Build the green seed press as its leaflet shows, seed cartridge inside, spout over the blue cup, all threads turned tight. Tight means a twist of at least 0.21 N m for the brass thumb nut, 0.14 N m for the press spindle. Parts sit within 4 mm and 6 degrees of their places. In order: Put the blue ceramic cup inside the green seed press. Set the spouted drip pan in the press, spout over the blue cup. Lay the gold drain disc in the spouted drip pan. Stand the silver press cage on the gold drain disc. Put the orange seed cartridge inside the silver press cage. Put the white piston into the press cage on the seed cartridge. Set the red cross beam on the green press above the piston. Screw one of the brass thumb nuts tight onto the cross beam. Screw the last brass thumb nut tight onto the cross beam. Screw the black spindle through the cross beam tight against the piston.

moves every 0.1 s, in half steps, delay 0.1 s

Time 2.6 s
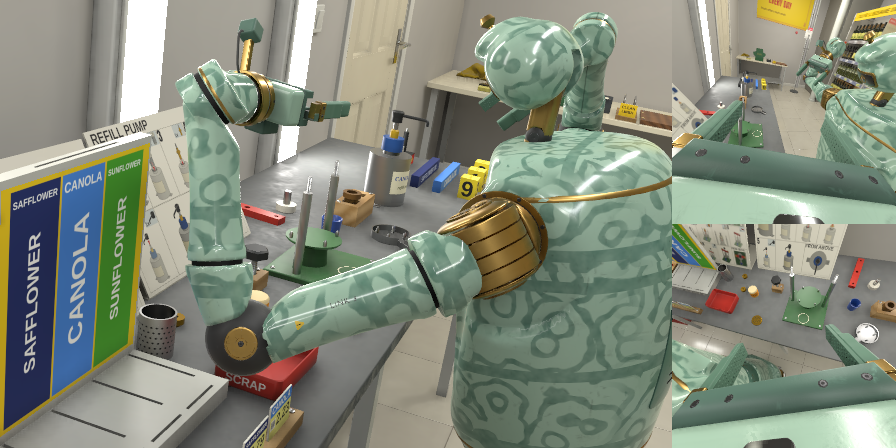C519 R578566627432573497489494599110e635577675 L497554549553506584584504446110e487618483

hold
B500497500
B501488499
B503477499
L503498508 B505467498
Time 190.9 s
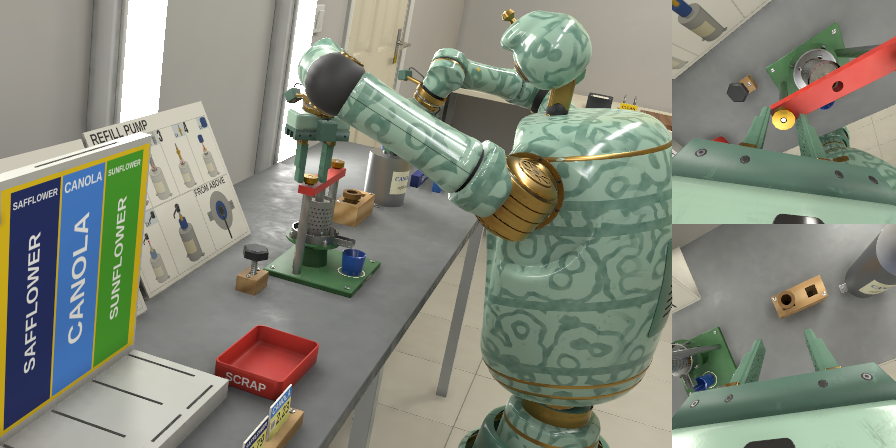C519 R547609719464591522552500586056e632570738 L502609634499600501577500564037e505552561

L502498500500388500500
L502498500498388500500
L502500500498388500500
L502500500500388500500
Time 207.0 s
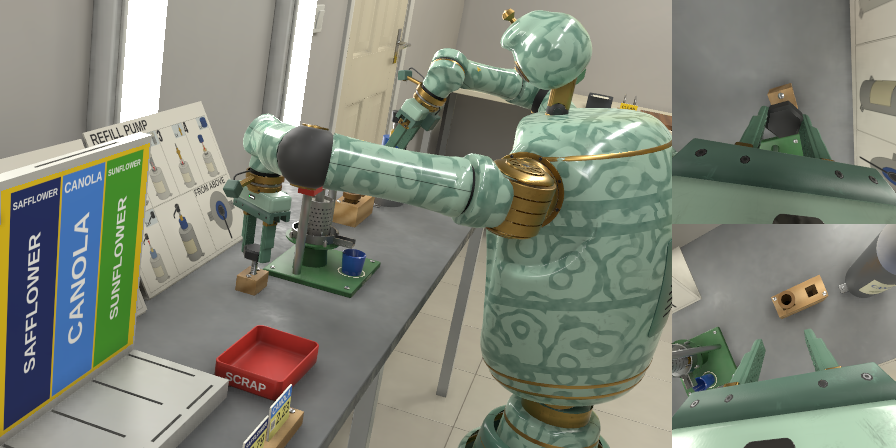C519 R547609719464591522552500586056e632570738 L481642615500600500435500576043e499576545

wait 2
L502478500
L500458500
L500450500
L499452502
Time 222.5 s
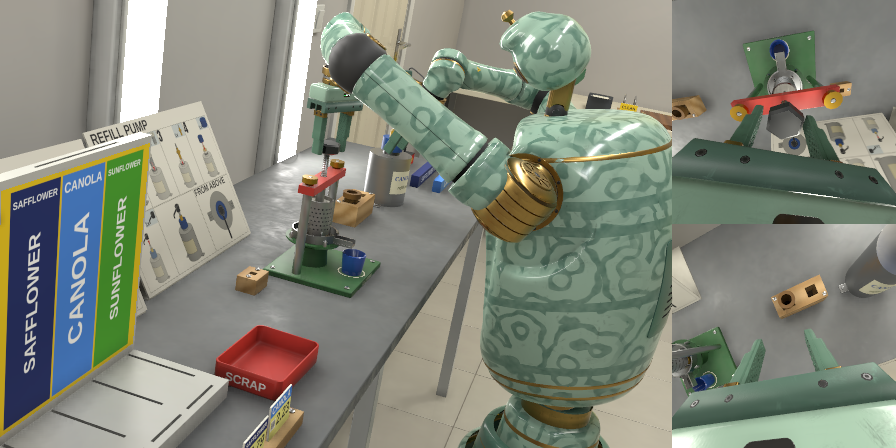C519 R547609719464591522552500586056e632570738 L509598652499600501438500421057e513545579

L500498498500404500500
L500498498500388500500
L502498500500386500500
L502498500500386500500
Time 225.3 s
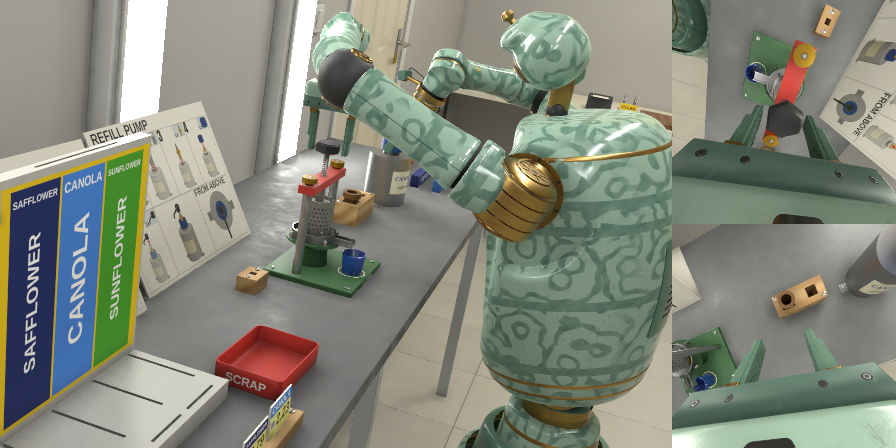C519 R547609719464591522552500586056e632570738 L509598652499600501402499522057e510552580

L502498500500506500500
L501498498500518500500
L501498498500554500500
L501498498500592500500
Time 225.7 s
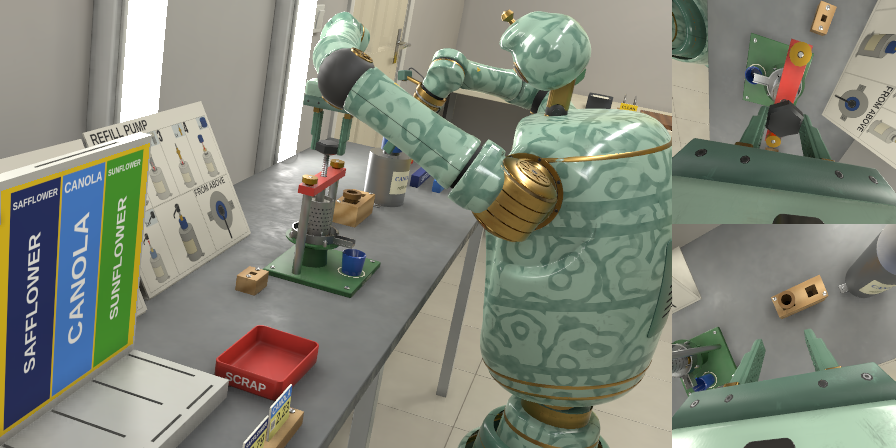C519 R547609720464591522552500586056e632570738 L509598652499600501408499540043e510551580

L501500498500610500490
L502500500500612500500
L502500500500614500500
L502500500500612500500
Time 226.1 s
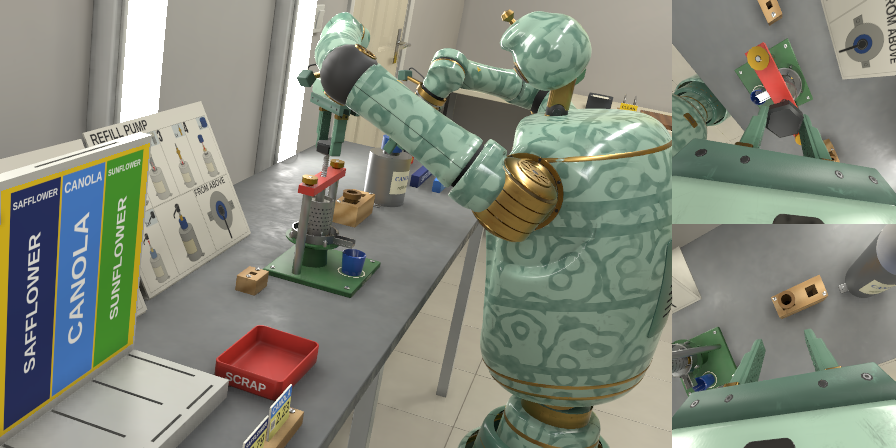C519 R547609719464591522552500586056e632570738 L509598652499600501468499595043e511549579

L501500498500612500500
L501500498500612500500
L502500500500612500500
L502500500500614500500
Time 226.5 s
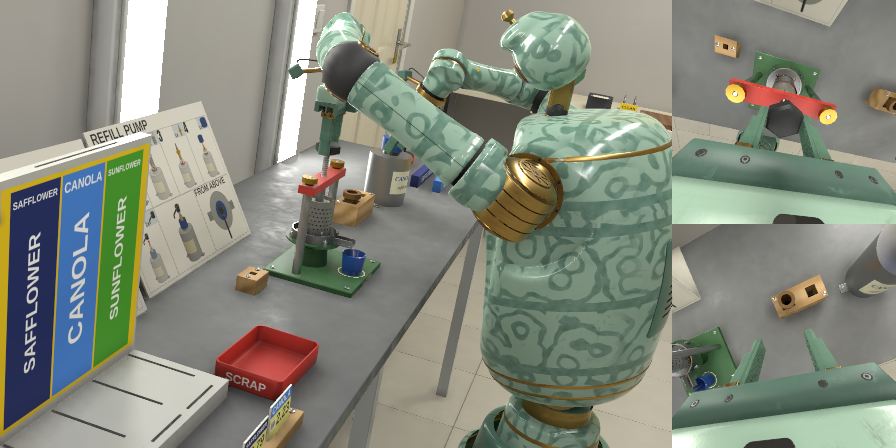C519 R547609719464591522552500586056e632570738 L509598652499600501549500587043e511548579

L502500500500612498500
L502500500500612498500
L502500500500612500500
L502500500500612500500
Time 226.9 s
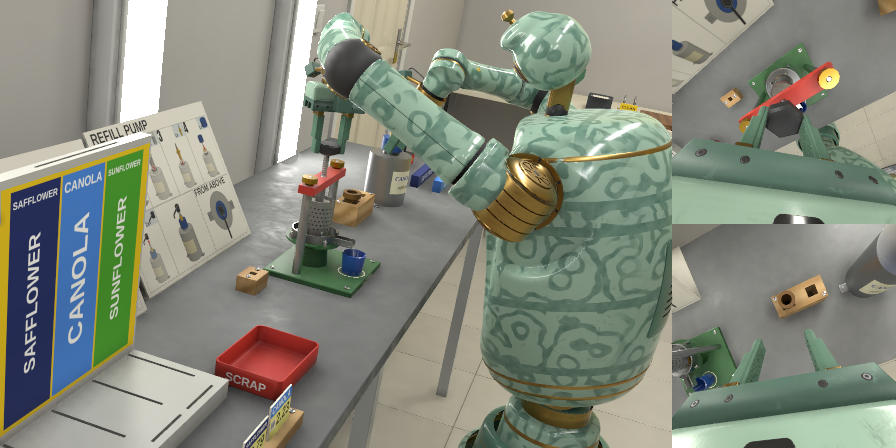C519 R547609719464591522552500586056e632570738 L509598652499600501598501522043e512547579

L502500500500612500500
L502500500500612500500
L504500499500612500500
L504500499500612500500
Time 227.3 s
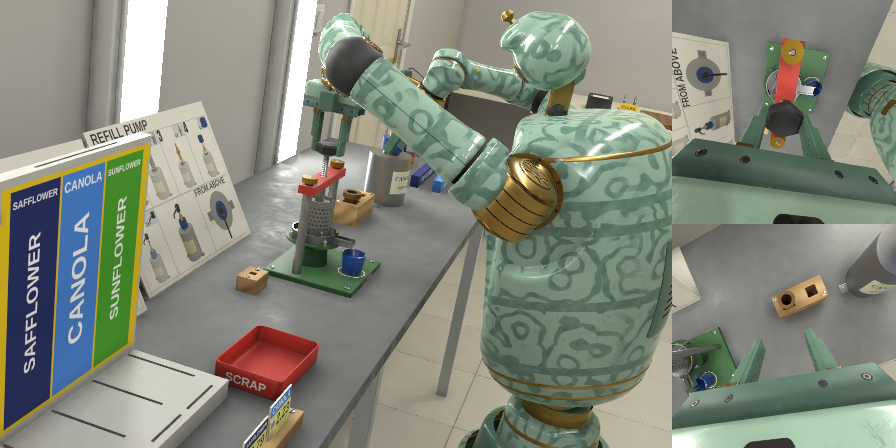C519 R547609719464591522552500586056e632570738 L509598652499600501581501442043e512546579

L504500499500614498500
L504500499500612498500
L504500499500612500500
L504500499500614500500
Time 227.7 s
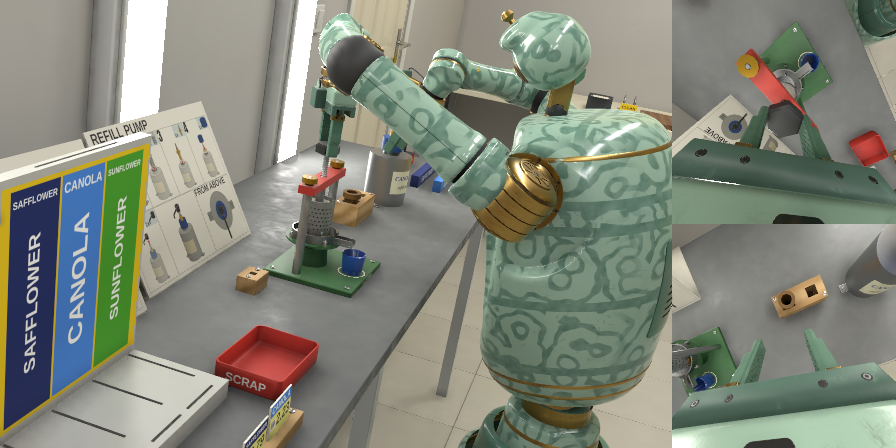C519 R547609719464591522552500586056e632570738 L509598652499600501511501401043e513546579

L504500499500614500500
L504500499500606500500
L504500499500580500500
L504500499500550500514
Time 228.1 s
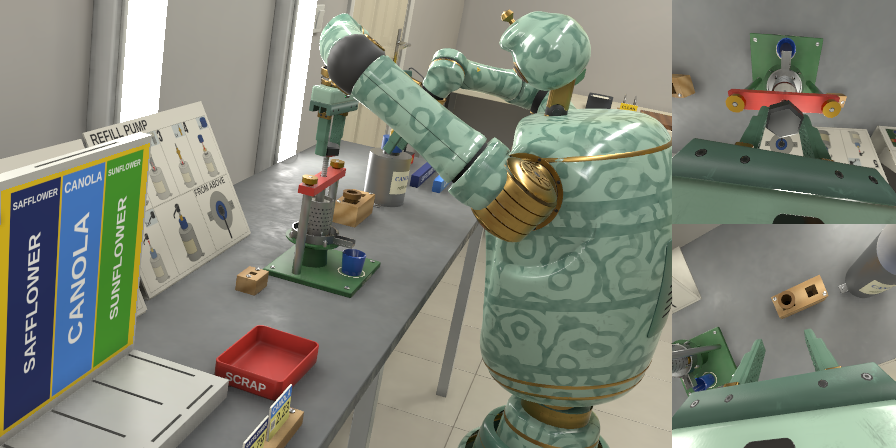C519 R547609719464591522552500586056e632570738 L509598652499600501441500419043e513545579

L503500497500516500500
L501498498500482500500
L500498500500440500500
L500498500500404500500
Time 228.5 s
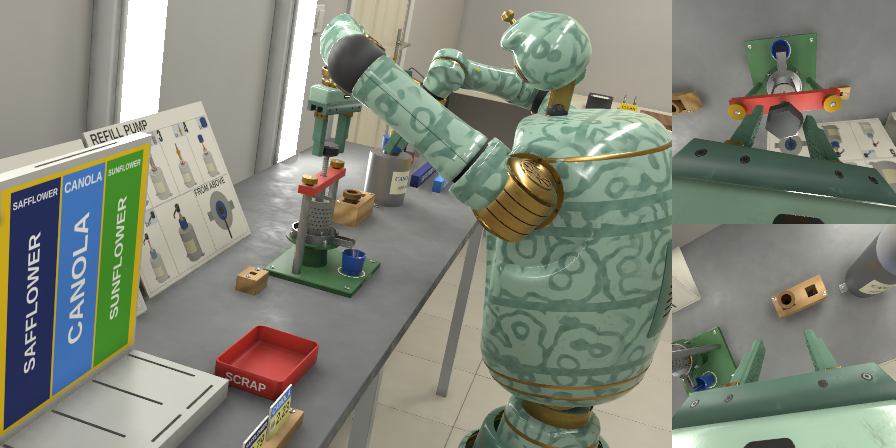C519 R547609719464591522552500586056e632570738 L509598652499600501450500413057e513546579

L502500500500388500500
L501500498500386500500
L500500498500384500500
L500498500500386500500
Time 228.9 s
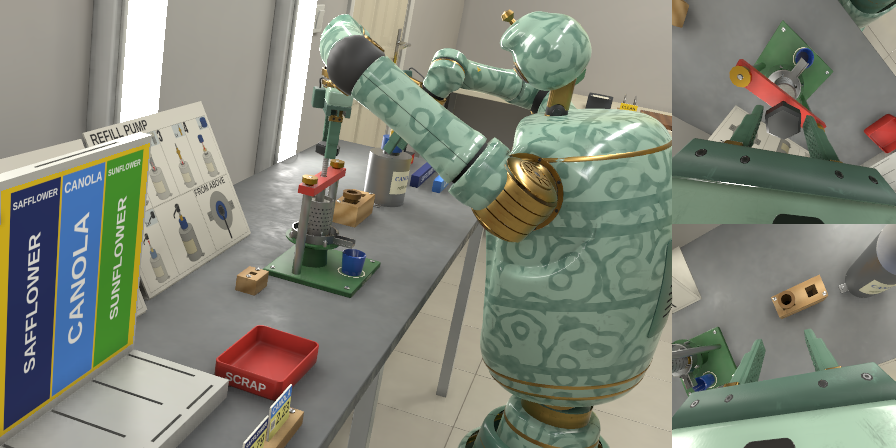C519 R547609719464591522552500586056e632570738 L509599652499600501532501405057e513546579

L500498500500384500500
L502498500500386500500
L502498500500384502500
L502498500500386502500
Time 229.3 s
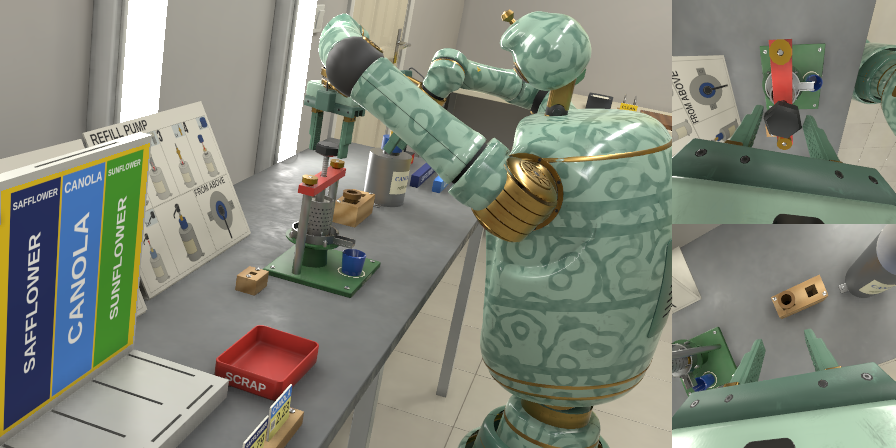C519 R547609719464591522552500586056e632570738 L509598652499600501593501462057e512547579

L502500500500384500500
L500500498500384500500
L500498498500384500500
L502498500500386500500
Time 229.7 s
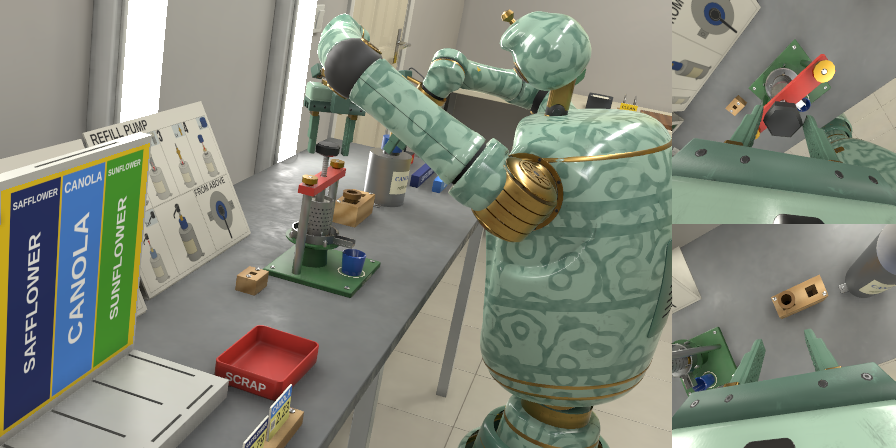C519 R547609719464591522552500586056e632570738 L509598652499600501589500546057e512547579

L502500500500386500500
L500500500500386500500
L500498500500384500500
L501498498498386500500
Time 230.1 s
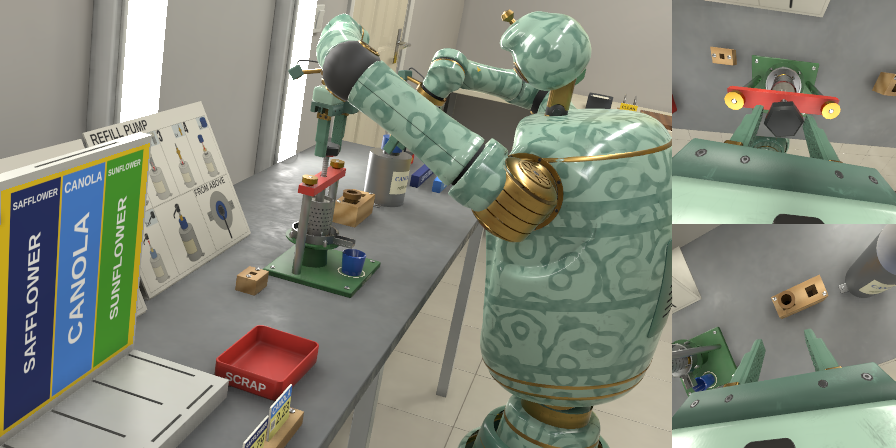C519 R547609719464591522552500586056e632570738 L509598652500600501523499597057e511548579

L501500498498386500500e495512503
L502500500500386502500
L500500500500386502500
L502498500500386500500
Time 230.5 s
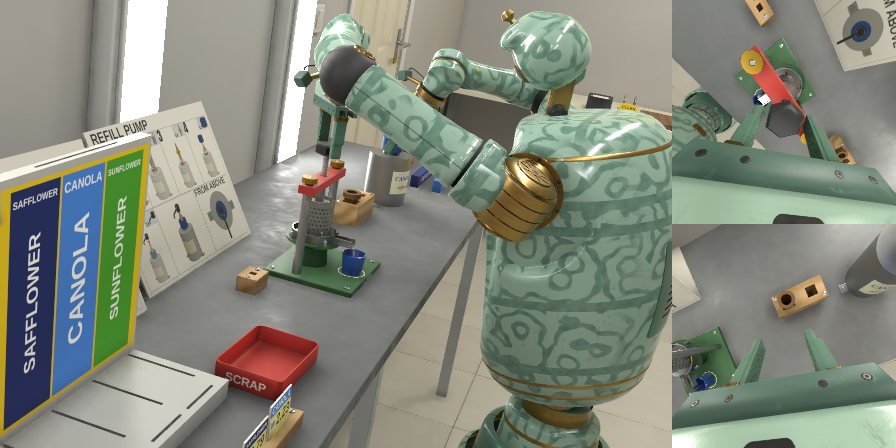C519 R547609719464591522552500586056e632570738 L509599652499600501441499581057e510551579

L502498500500386500500
L500498498500394500500
L500500498500432500500
L502500500
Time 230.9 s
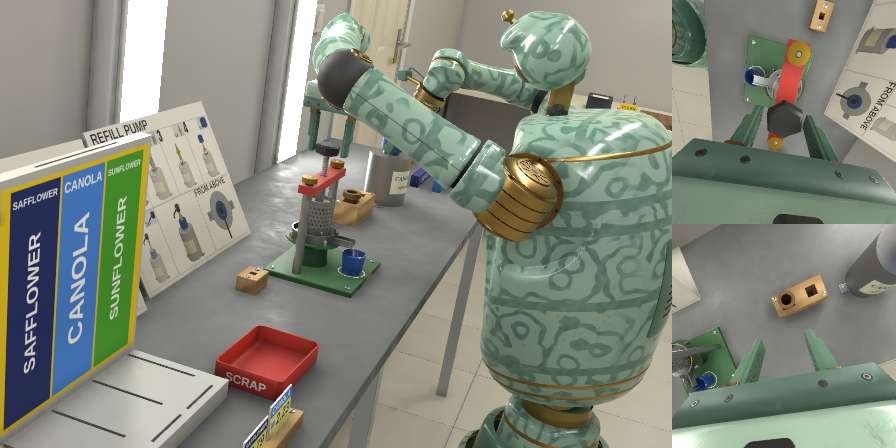C519 R547609719464591522552500586056e632570738 L509599652499600501403499523057e510552579

hold
hold
L500498500500506500478
L500498498500518500500
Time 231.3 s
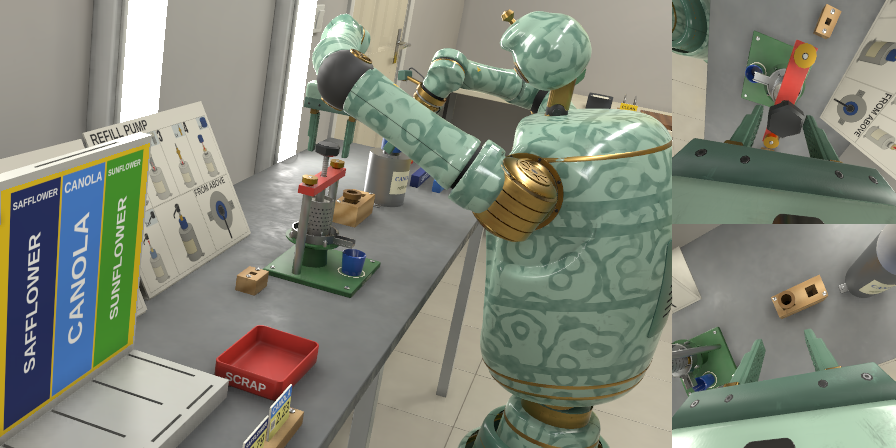C519 R547609719464591522552500586056e632570738 L509599652499600501403499524044e510552580

L503498497500554498500
L501498498500592500500
L501498498500610500500
L501498498500614500500
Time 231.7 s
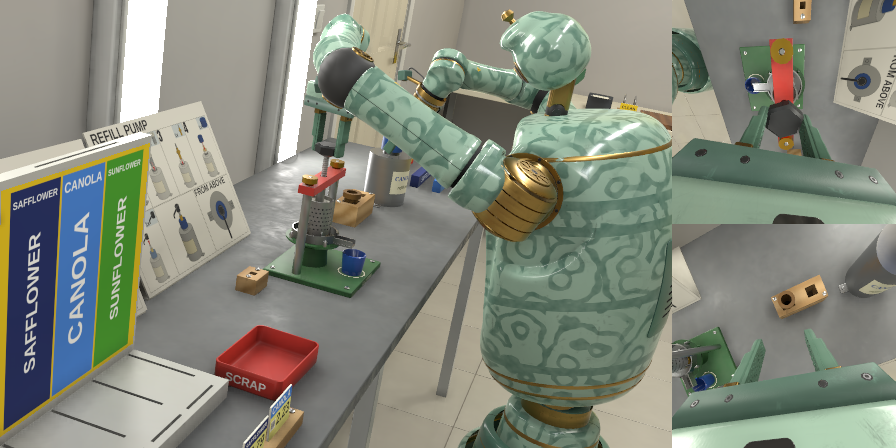C519 R547609720464591522552500586056e632570738 L509599652499600501432499573043e510551579

L501498498500612500500
L501498498500612500500
L501498498500612500500
L502498500500614500500
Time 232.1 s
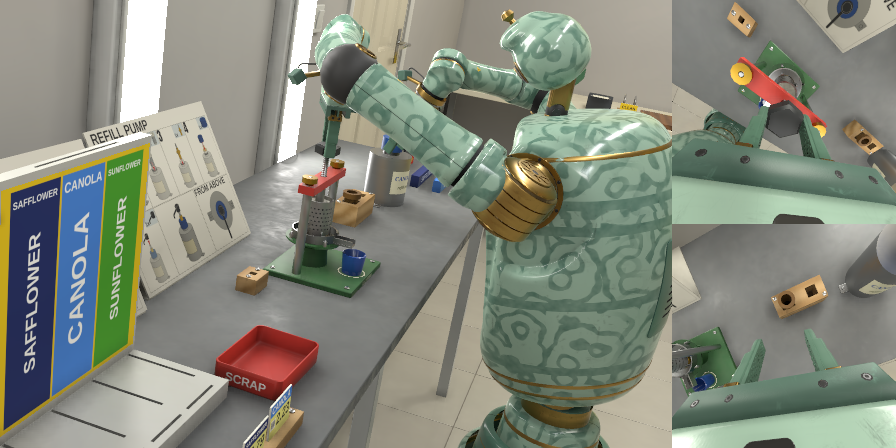C519 R547609720464591522552500586056e632570738 L509599652499600501508499600043e511549579

L502498500500614500500
L502500500500614500500
L502500500500614500500
L502500500500614500500
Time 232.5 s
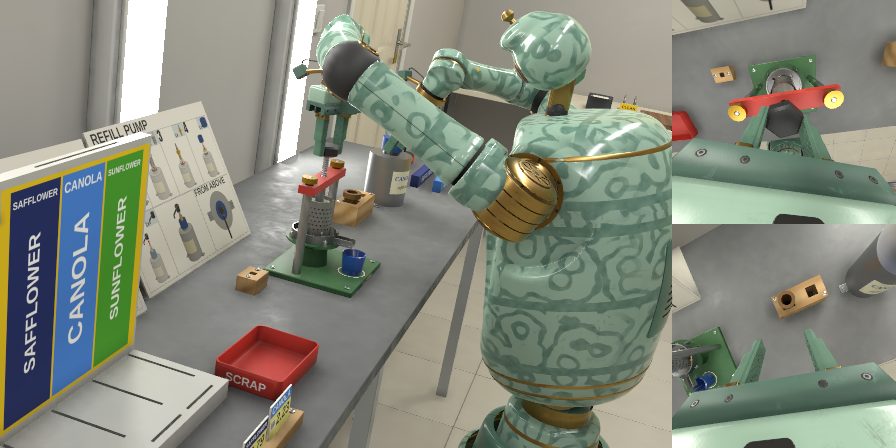C519 R547609719464591522552500586056e632570738 L509599652499600501580500559043e511548579

L502500500500612500500
L502500500500612500500
L502500500500614500500
L502500500500612500500
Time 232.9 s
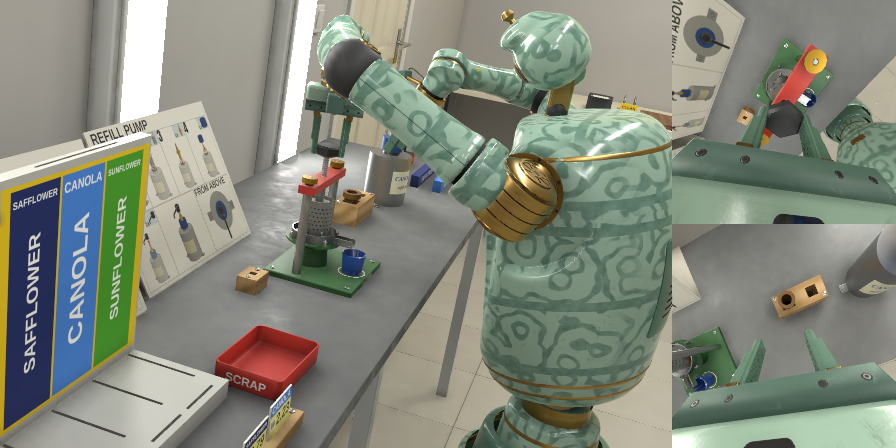C519 R547609719464591522552500586056e632570738 L509599652499600501598501479043e512547579

L502500500500612500500
L504500499500612500500
L504500499500612500500
L504500499500614500500
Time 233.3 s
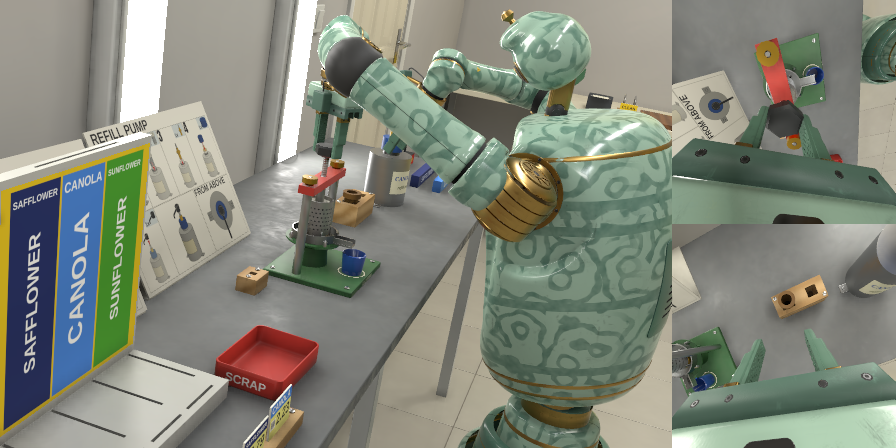C519 R547609719464591522552500586056e632570738 L509599652499600501551501414043e512546579

L504500499500614500500
L504500499500612500500
L504500499500612500500
L504500499500608500500
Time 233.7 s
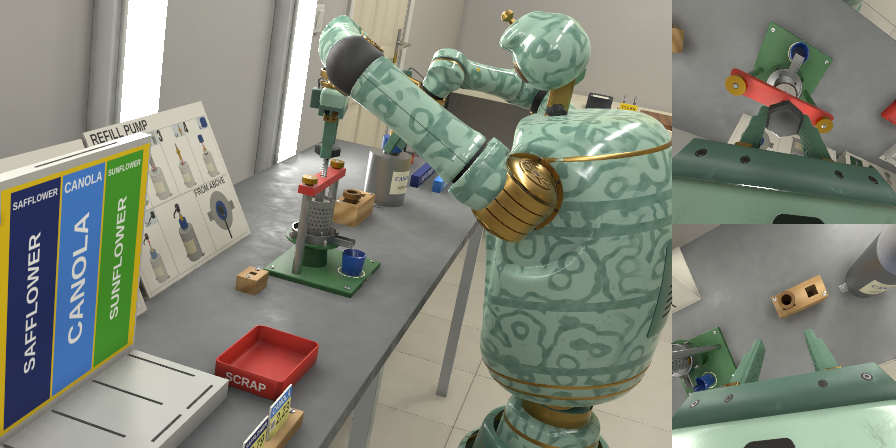C519 R547609719464591522552500586056e632570738 L509599652499600501469501405043e513546579

L504500499500580500500
L503500497500550500514
L503500497500516500500
L503498497500484500500
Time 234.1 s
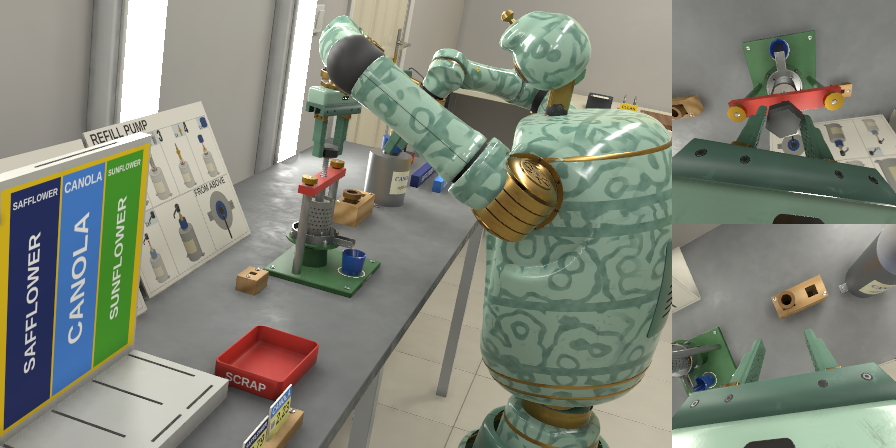C519 R547609719464591522552500586056e632570738 L509599652499600501434500425057e513546579

L500498500500440500500
L500498500500404500500
L502500500500388500500
L501500498500386500500
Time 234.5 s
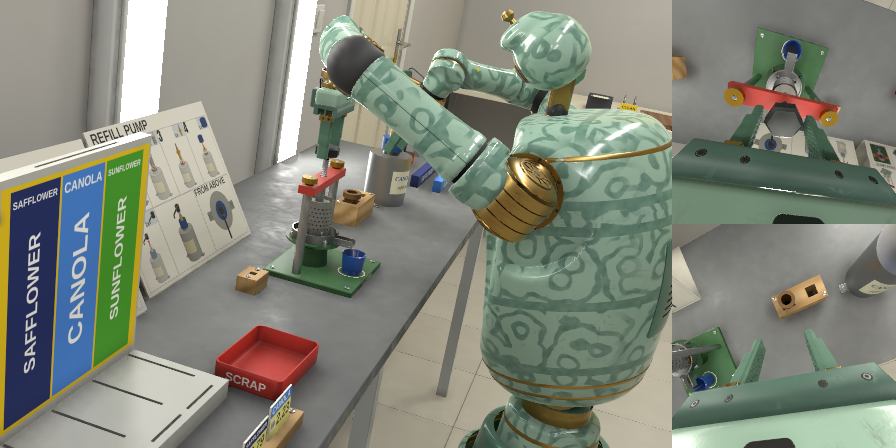C519 R547609719464591522552500586056e632570738 L509599652499600501489501401057e513546579

L500500498500384500500
L500498500500384500500
L500498500500386500500
L502498500500384502500
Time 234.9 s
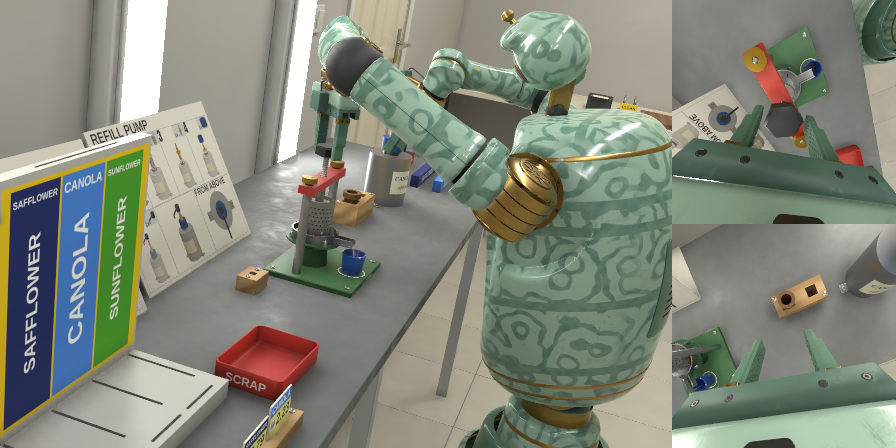C519 R547609719464591522552500586056e632570738 L509599652500600501568501427057e512547579

L502498500500384502500
L502498500500386500500
L500500500500386500500
L500500500500384500500
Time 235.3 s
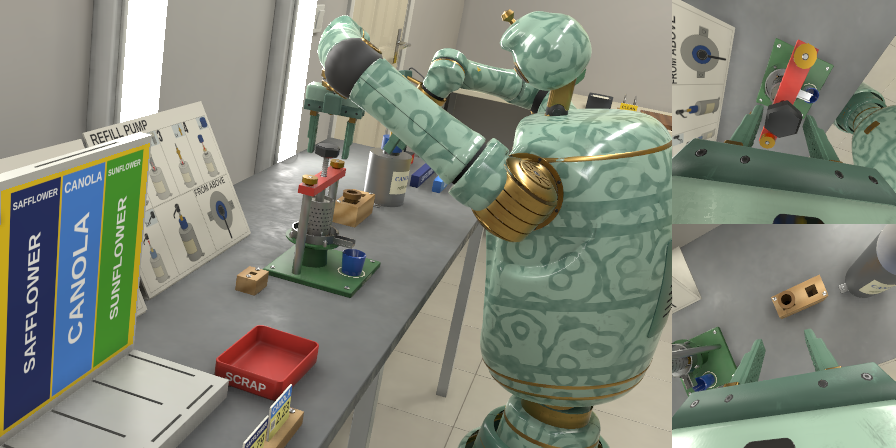C519 R547609719464591522552500586056e632570738 L509599652499600501600501504057e512547579

L501498498500386500500
L501498498500386500500
L502500500500386500500
L500500500500386500500
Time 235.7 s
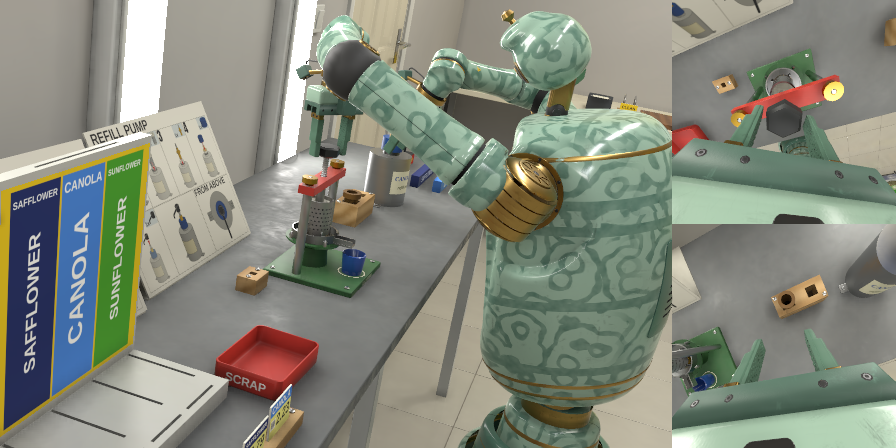C519 R547609719464591522552500586056e632570738 L509599652499600501562500578057e511548579

L500498500500386500500
L502498500500386500500
L501500498498386500500
L501500498498384500500e494514499
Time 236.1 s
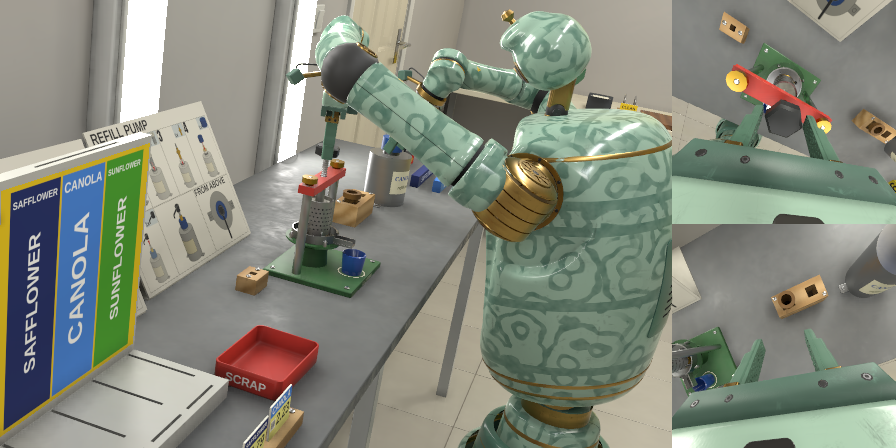C519 R547609719464591522552500586056e632570738 L509599652499600501482499598057e511549579

L502498500500384500500
L500498500500386500500
L500500500500384500500
L502500500500392500500
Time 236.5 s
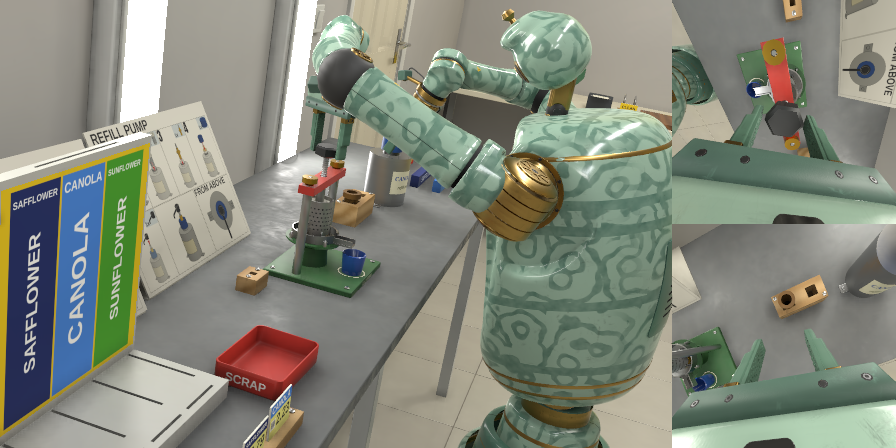C519 R547609719464591522552500586056e632570738 L509599652499600501414499551057e510552579

L501498498500432500500
L500498498500476500500
hold
L502500500
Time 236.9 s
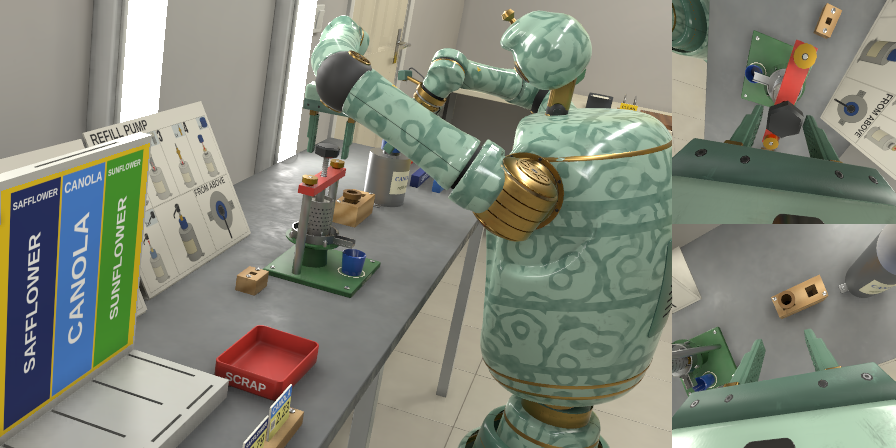C519 R547609719464591522552500586056e632570738 L509599652500600501402499522057e509553579

L502500500500502500478
L502498500500506500500
L500498500500518500500
L504498499500556500500
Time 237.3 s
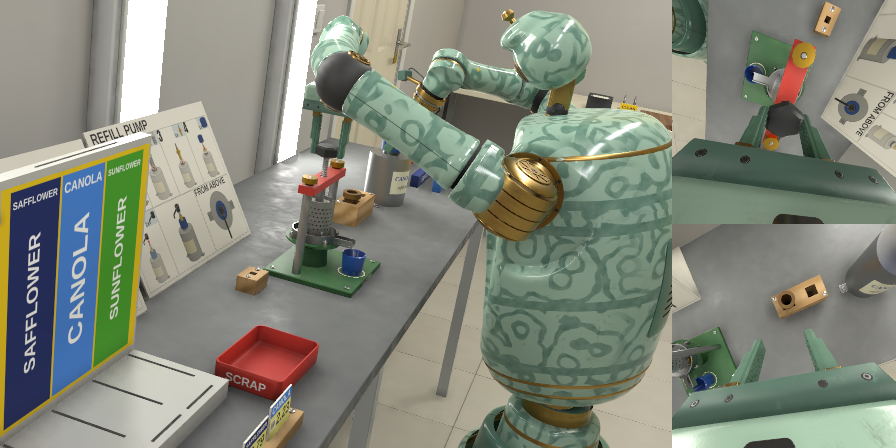C519 R547609719464591522552500586056e632570738 L509599652499600501404499528043e509553579

L502498500500592500500
L502500500500610500500
L504500499500612500500
L502500500500612500500
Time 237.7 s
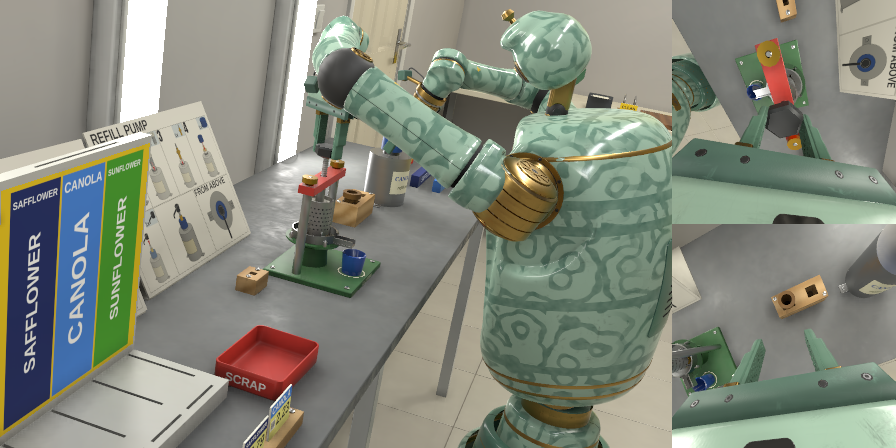C519 R547609719464591522552500586056e632570738 L509600652499600501448499586043e510551579

L502500500500614500500
L502500500500614500500
L502500500500612500500
L504500499500612500500
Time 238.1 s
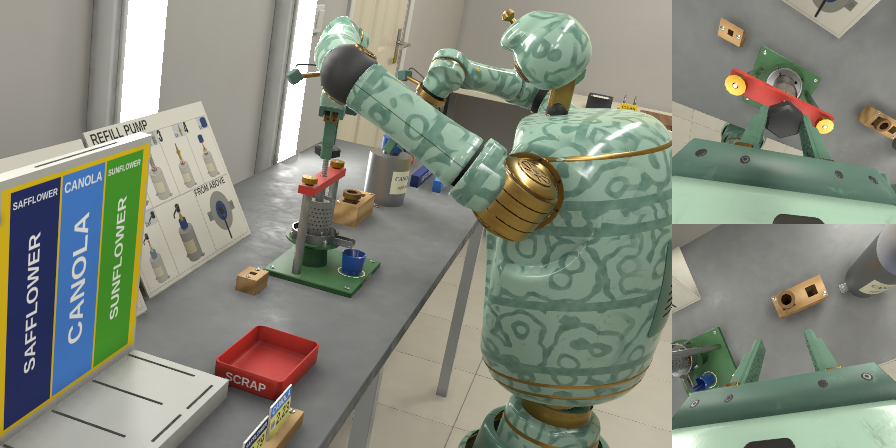C519 R547609719464591522552500586056e632570738 L509600652499600501530500595043e511549579

L504500499500614500500
L504500499500616500500
L504500499500614500500
L504500499500612500500
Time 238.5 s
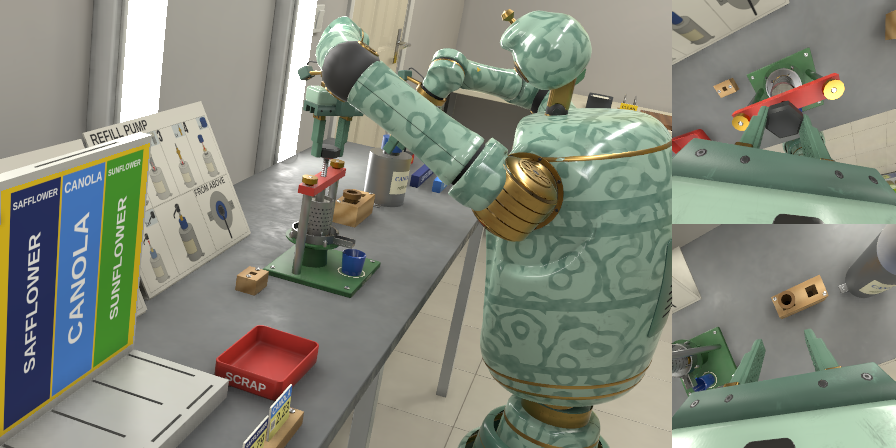C519 R547609719464591522552500586056e632570738 L509600652499600501591501541043e511548579

L504500499500612500500
L504500499500614500500
L504500499500614498500
L504500499500614498500
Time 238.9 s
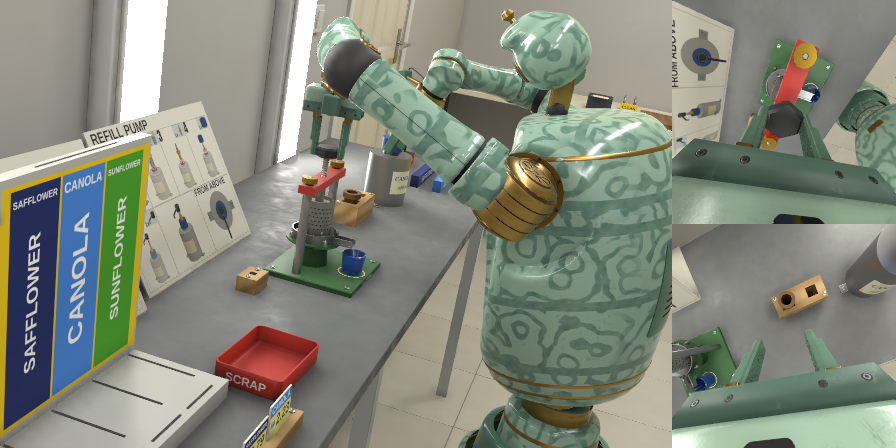C519 R547609719464591522552500586056e632570738 L509600652499600501591501460043e512547579

L504500499500614498500
L504500499500612498500
L504500499500612498500
L504500499500612498500
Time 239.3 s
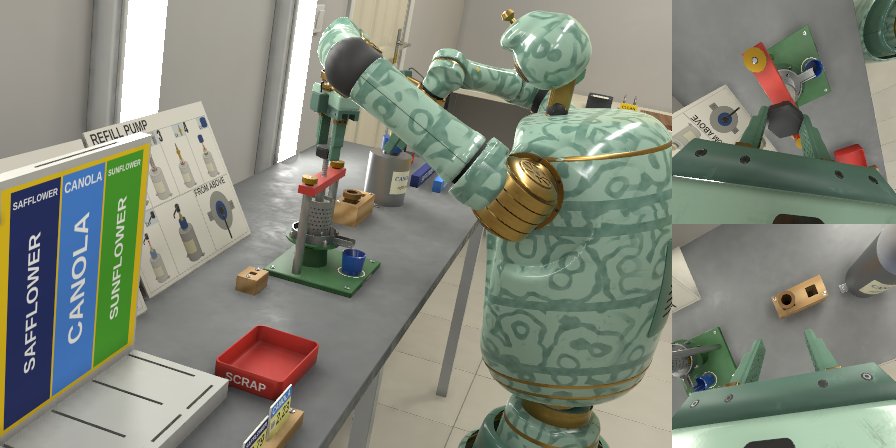C519 R547609719464591522552500586056e632570738 L509600652499600501530501405043e512547579

L504500499500612498500
L504500499500614500500
L504500499500606500500
L504500499500580500500
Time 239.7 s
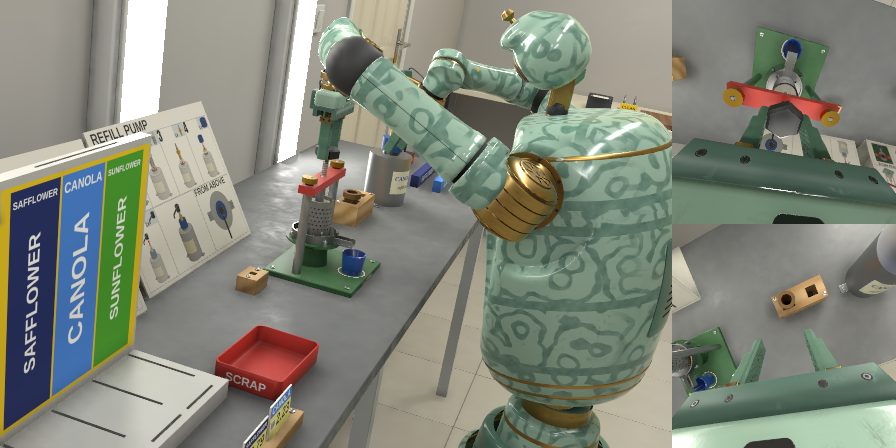C519 R547609719464591522552500586056e632570738 L509600652499600501451500413043e512546579

L504500499500550500514
L504500499500514500500
L502498500500484500500
L500498498500440500500
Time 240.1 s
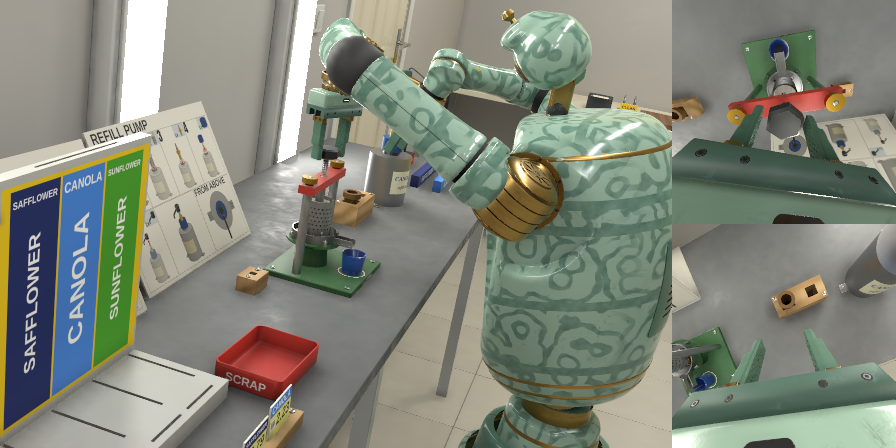C519 R547609719464591522552500586056e632570738 L509600652499600501438500422057e512546579

L500498498500404500500
L500500500500388500500
L500500500500386500500
L502498500500386500500
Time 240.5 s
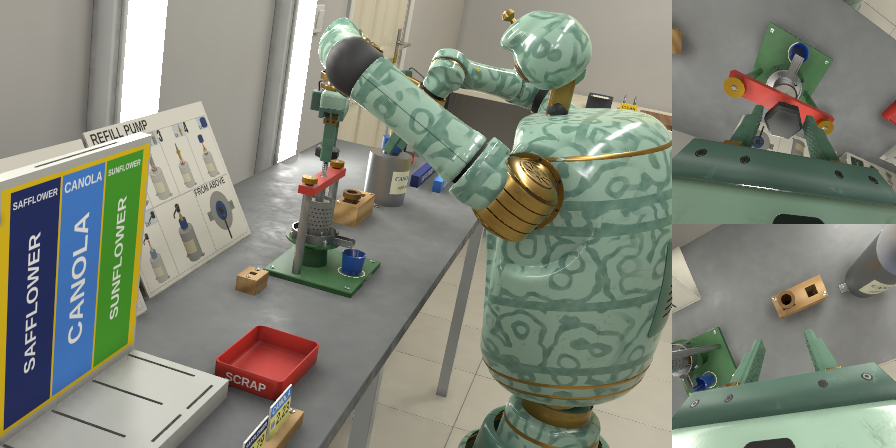C519 R547609719464591522552500586056e632570738 L509600652499600501510501401057e512547579

L501498498500386500500
L501498498500386500500
L500500500500386500500
L500500500500384500500
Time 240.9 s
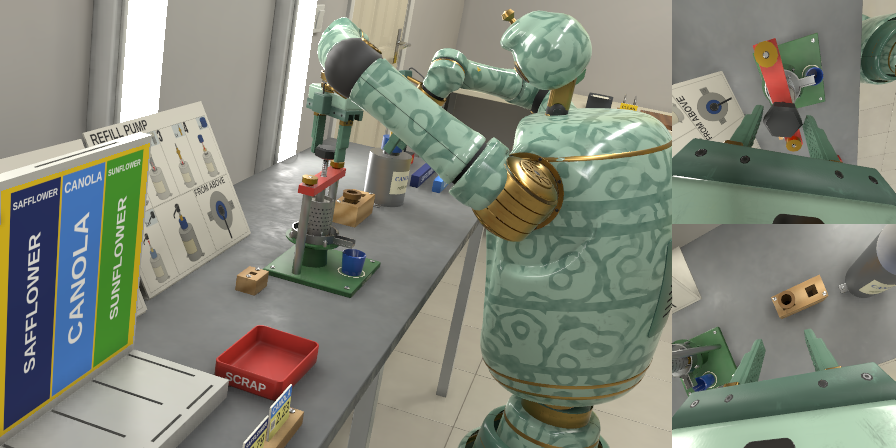C519 R547609719464591522552500586056e632570738 L509600652500600501582501443057e512547579

L502500500500386500500
L502498500500386502500
L502498500500384502500
L501498498500386500500
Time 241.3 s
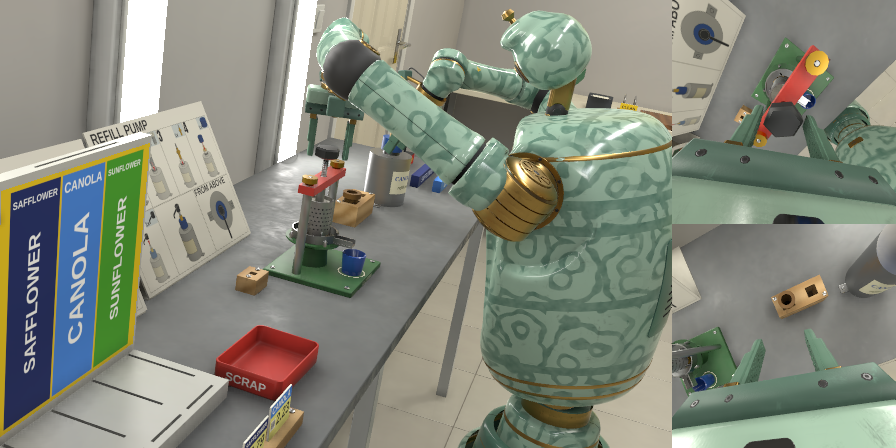C519 R547609719464591522552500586056e632570738 L509600652499600501597501525057e511548579

L500500498500386500500
L500500500500384500500
L502498500500384500500
L502498500500384500500
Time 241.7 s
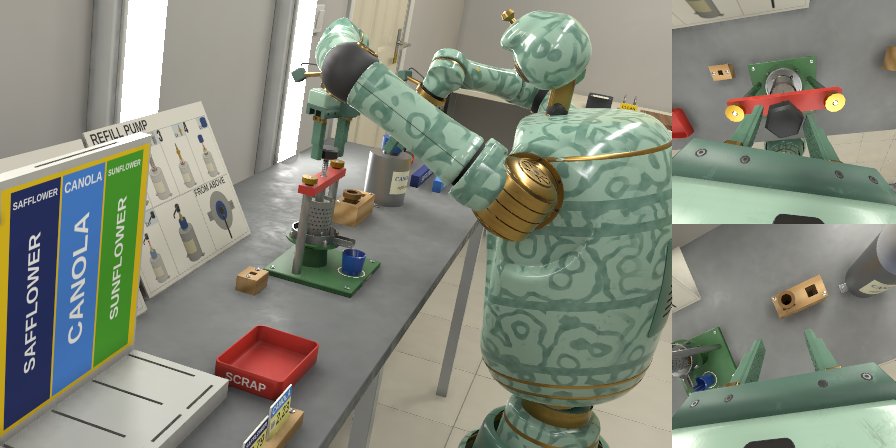C519 R547609719464591522552500586056e632570738 L509600652499600501545499589057e511549579

L502500500500386500500
L500500500500386500500
L500498498500386500500
L501498498500386500500
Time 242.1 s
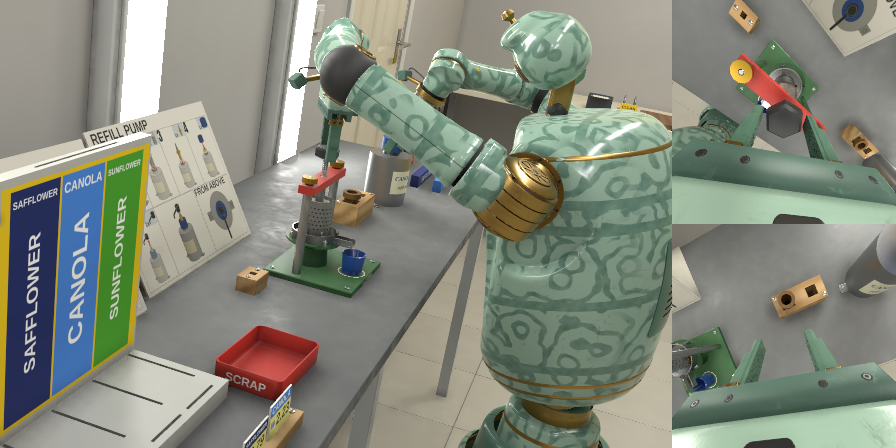C519 R547609719464591522552500586056e632570738 L509600652499600501461499592057e510550579

L502500500500386500500
L500500500500384500500
L500498500500394500500e494514501
L501498498500432500500
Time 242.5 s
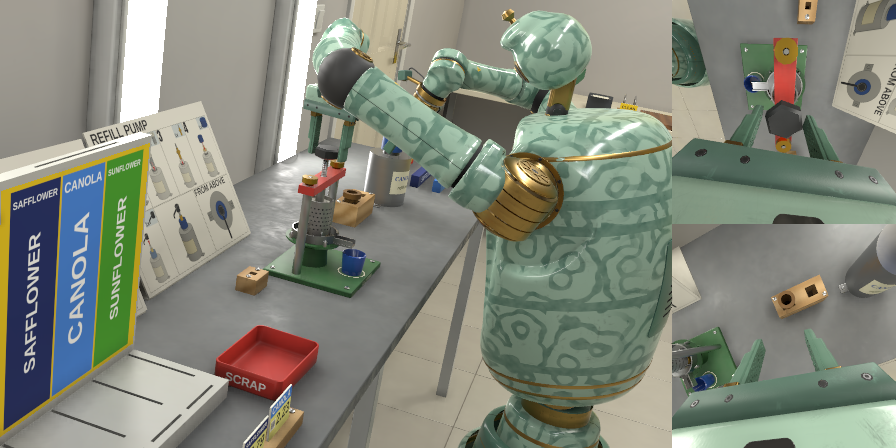C519 R547609719464591522552500586056e632570738 L509600652499600501406499534057e509552579

L501500498500476500500
L502498500500496500500
hold
L500500500500502500478
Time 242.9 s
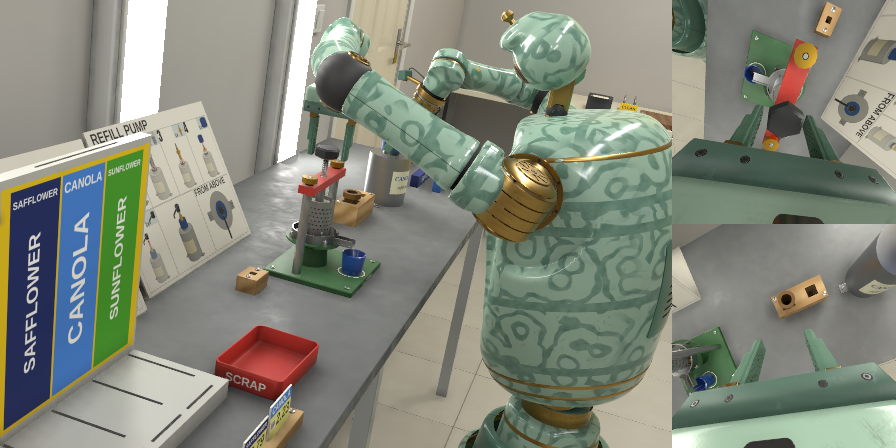C519 R547609719463591522552500586056e632570738 L509600652499600501403499523057e509553579

L500500500500506500500
L501498498500518500500
L503498497500556500500
L501498498498596499500
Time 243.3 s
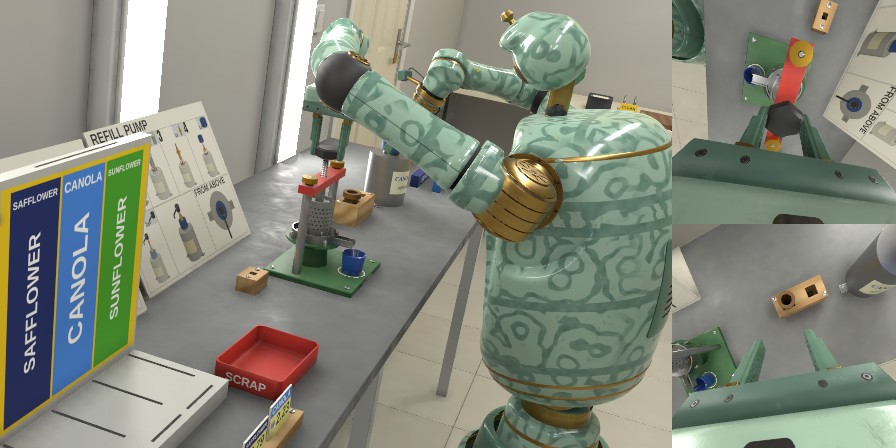C519 R547609720464591522552500586056e632570738 L509600652499600501409499542043e509553579

L501498498498614500500
L502498500500618500500
L502498500500616500500
L502498500500616500500
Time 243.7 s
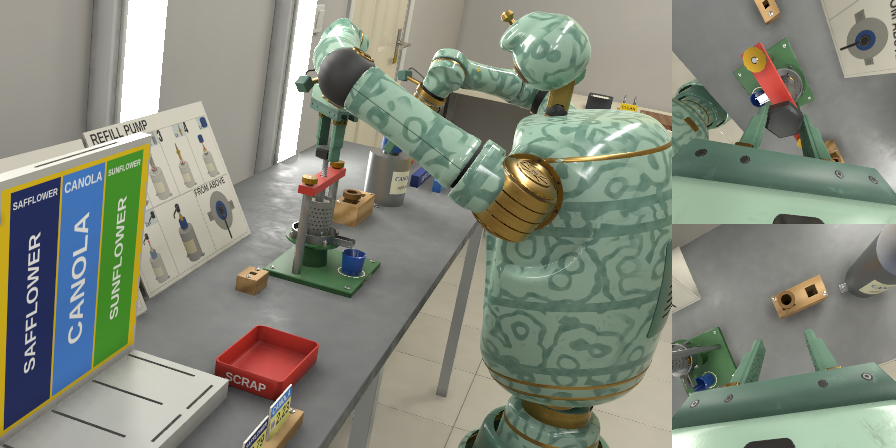C519 R547609719464591522552500586056e632570738 L509601652499600501472499596043e510551579

L502498500500616500500
L502498500500618500490
L502498500500618500500
L502498500500616500500
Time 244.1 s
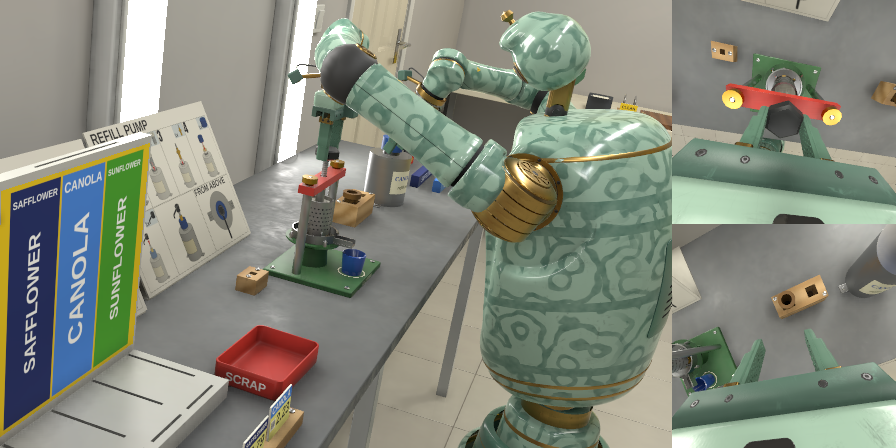C519 R547609719464591522552500586056e632570738 L509601652499600501556500583043e511549579

L502498500500616500500
L502498500500616500500
L502498500500616500500
L502498500500616500500
